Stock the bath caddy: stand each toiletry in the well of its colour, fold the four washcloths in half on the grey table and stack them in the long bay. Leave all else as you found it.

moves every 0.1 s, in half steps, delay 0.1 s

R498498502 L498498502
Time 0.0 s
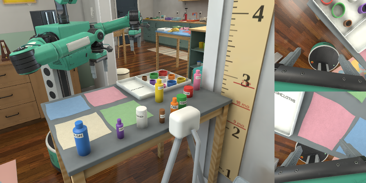C524 R447593523500600500462500408110e384552456 L497577606500600501461500408110e497534698

B502499496
B506497486
B511495473
B516492460
B521489448
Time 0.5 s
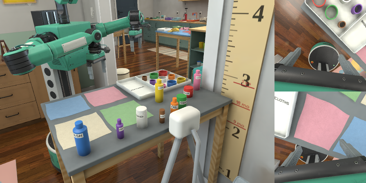C524 R443593514500600500455500411110e375552451 L499577593500600500455500411110e506534684

R498500498 B525487438
B528485431
B530484426
B530483424
B530484425
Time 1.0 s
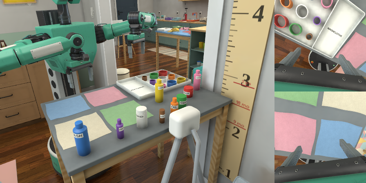C524 R427593486500600500436500423110e350552442 L499577550500600501436500424110e524534644

B528484429
B526486436
B522488445
B518491455
B513494468
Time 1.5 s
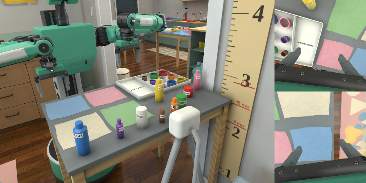C524 R403594462500600500420500440110e316552437 L488577507500600501419501441110e536534590

B508497482
hold
hold
hold
hold
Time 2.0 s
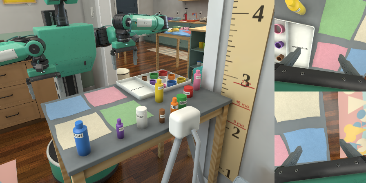C524 R398593459500600500417500444110e308552438 L485577500500600501417500445110e537534576

hold
L510500502
L524500505500500500496
L542500504
L556500503500500500497
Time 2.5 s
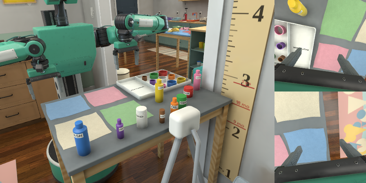C524 R398593458500600500417500444110e308552438 L490578500500600501417501445106e537535579

R500498502 L571502504
L582502507498500500496
L589502506
L591504506500500498497e506506530
L591504504500500498500
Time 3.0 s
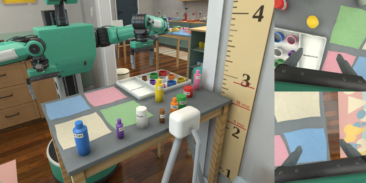C524 R398593458500600500417500444110e308552438 L510578501500600500417500445096e540538587

L591502504500500500496
L591502506
L591504506498500498496
L591502506
L591502504498498498497e501502506
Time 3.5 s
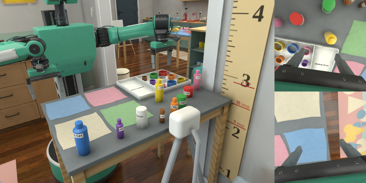C524 R398593458500600500417500444110e308552438 L534580502500600500416500445088e541540593

L591502504e500500502
L589504506500500500496e499502494
L585512505e500508492
L579520504e499508485
L562534504
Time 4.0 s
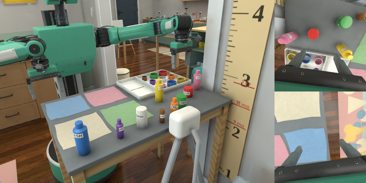C524 R398593458500600500417500444110e308552438 L561583503499600500417499445081e541542593

L546548503
L528556502
L516556501
L510554502
L508550502
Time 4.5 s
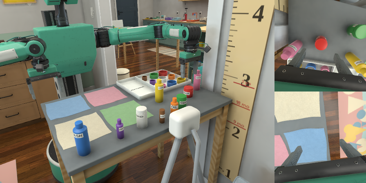C524 R398593458500600500417500444110e308552438 L568596503499600500417499445081e541546593

L506538501
L504524501
L500510502
L498502502
hold
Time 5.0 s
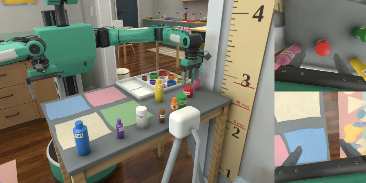C524 R398593458500600500417500444110e308552438 L570604503499600500417500445081e542550593

hold
hold
L498496502
L496494501
Le498490498
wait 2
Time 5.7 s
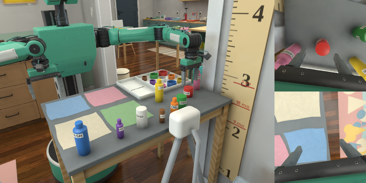C524 R398593458500600500417500444110e308552438 L570604503499600500417500445081e542550593

hold
L494508499500500498496
L491518496500500498494
L491526494
L493530496
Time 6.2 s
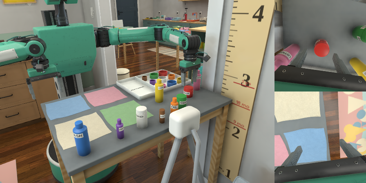C524 R398593458500600500417500444110e308552438 L568607502500600500417500445075e542550592

L494532499
L496532499
L496526499
L498518500
L498510502
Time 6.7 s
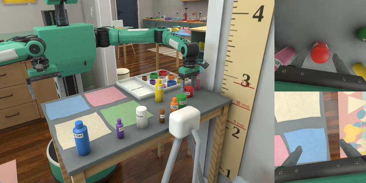C524 R398593458500600500417500444110e308552438 L568615502500600500417500445075e542554592

hold
hold
hold
L500496500500500500465
hold
L498498502
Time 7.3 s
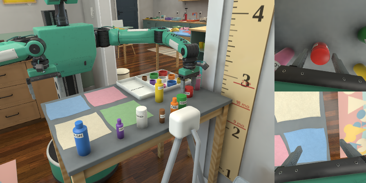C524 R398593458500600500417500444110e308552438 L568616502500600500417500445058e542554592

hold
hold
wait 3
L498486502
L498474502
L498456500
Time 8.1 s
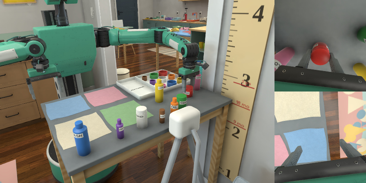C524 R398593458500600500417500444110e308552438 L568614502500600500417500445051e542554592

L497442504
L495432515
L490434531e501472525
L482450558
L476470579
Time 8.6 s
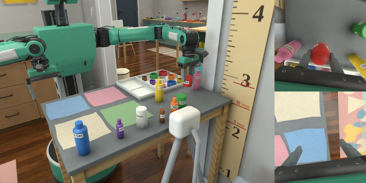C524 R398593458500600500417500444110e308552438 L567600506501600500417501445051e542549595

L473488594
L470494598
L470498600
L470498600
L470498600
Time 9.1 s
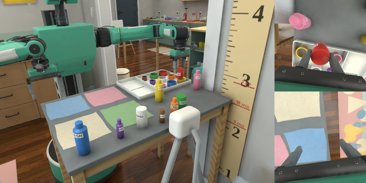C524 R398593458500600500417500444110e308552438 L559597531501600500417501445051e541549620

L470498600
L470500600
L470500600
L470498600
L470498600
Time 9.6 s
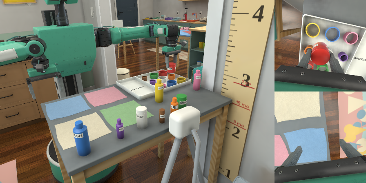C524 R398593458500600500417500444110e308552438 L552597558501600500417501445051e532552646

L470498600
Re502500498 L470498598e442518582
L471500590e441522572
L476506577
L483522552
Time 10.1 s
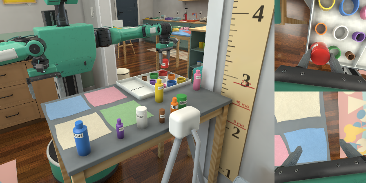C524 R398593459500600500417500444110e308551438 L544598585501600500417500445051e514557672

L491538527
L496534507
L498524502
L498510502
hold
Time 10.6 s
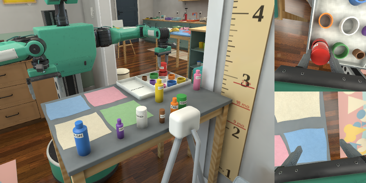C524 R398593458500600500417500444110e308551438 L543606588500600501417500445051e511557675

hold
hold
L498498500
hold
L498498500
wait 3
L500504502
L499510504
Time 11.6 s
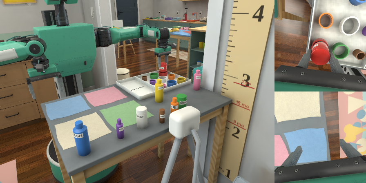C524 R398593458500600500417500444110e308551438 L543606588500600500417500445051e511557675

L497514504
L497514504
L498516502
L498516502
L498516500
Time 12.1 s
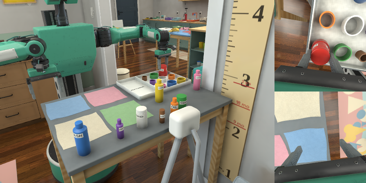C524 R398593458500600500417500444110e308551438 L543610588500600500417500445051e511556676

L498514500
L498514502
L498512502
hold
hold
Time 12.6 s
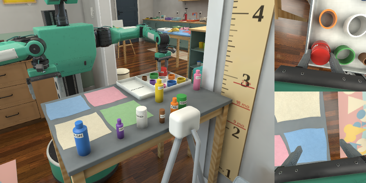C524 R398593458500600500417500444110e308551438 L543614589500600500417500445051e511556676

hold
L498502500500500500515
L498500500
hold
hold
hold
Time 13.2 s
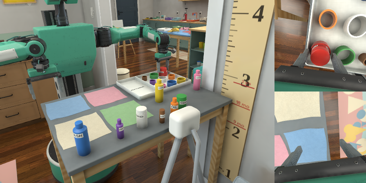C524 R398593458500600500417500444110e308551438 L543615588500600500417500445066e511556676

hold
hold
L498496502
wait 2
L498498502
hold
L498496502
L498488502e500506500
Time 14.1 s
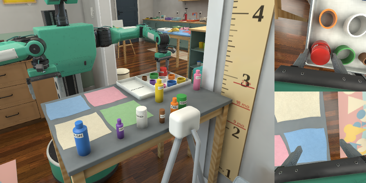C524 R398593458500600500417500444110e308551438 L543614589500600500417500445066e511556676

L498476500e503508496
L498460500e502506498
L498448500
L498438500
L499434494
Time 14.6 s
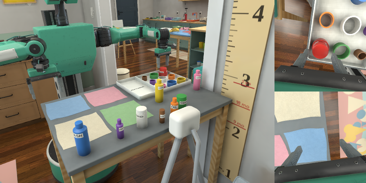C524 R398593458500600500417500444110e308551438 L543605589500600500417500445066e510557676

L498432477
L500438459
L503454435
L503472415500500500503
L505488405
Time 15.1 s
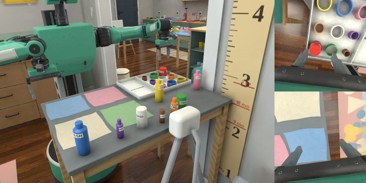C524 R398593458500600500417500444110e308551438 L544590578500600500417500445066e518555668

L506496401
L504498401
L504498401
L504498401
Re502500502 L506496399e536482403
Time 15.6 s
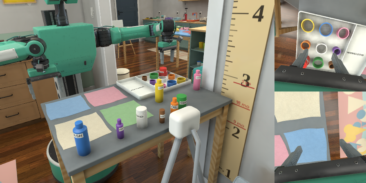C524 R398593458500600500417500444110e308551438 L546590551500600501417500445069e533551644

L506496399e529480406
L504496401498500500503
L504498401
L506498401
L506498399
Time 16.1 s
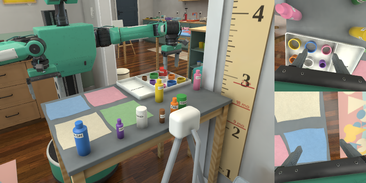C524 R398593458500600500417500444110e308551438 L548590524499600500417500444072e541547618

L504498401e503486396
L504498401
L506496401
L508498402
L508498402498500498503
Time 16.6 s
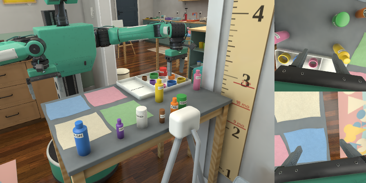C524 R398593458500600500417500444110e308551438 L550590496499600500417500445072e541545592

L505500403
L505502407e468494396
L505518425
L504534448
L502544470
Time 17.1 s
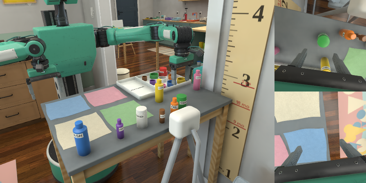C524 R398593458500600500417500444110e308551438 L551593472500600500417500445075e535544566

L501544486
L501534494
L498522498
L498510500500500500500
hold
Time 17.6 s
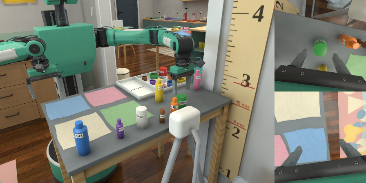C524 R398593458500600500417500444110e308551438 L552602469500600500417500445075e533549561

hold
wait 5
L500508502500500500497
L502520502500500500496
L502530500
L500534500
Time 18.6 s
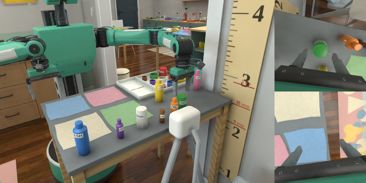C524 R398593458500600500417500444110e308551438 L552604469500600500417500445071e533551561

L498534500
L500532502e497512493
L499528504
L500520502
L498510502
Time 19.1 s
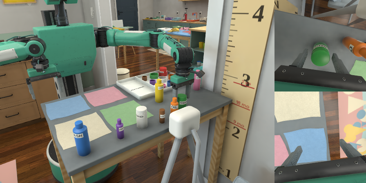C524 R398593458500600500417500444110e308551438 L552613468500600500417500445071e533554560

hold
hold
hold
L500498502500500500467
hold
hold
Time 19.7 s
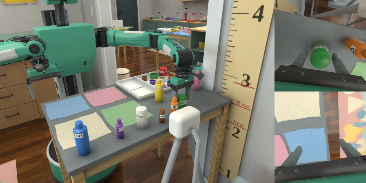C524 R398593458500600500417500444110e308551438 L552615468500600500417500445060e533555560

hold
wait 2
L500488502
L500476502
L500458502
L497448504
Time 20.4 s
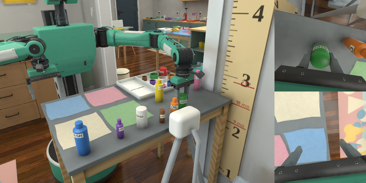C524 R398593458500600500417500444110e308551438 L552612468500600500417500445048e533553560

L500440512
L501438527
L504450552e518474544
L505468575
L508482591
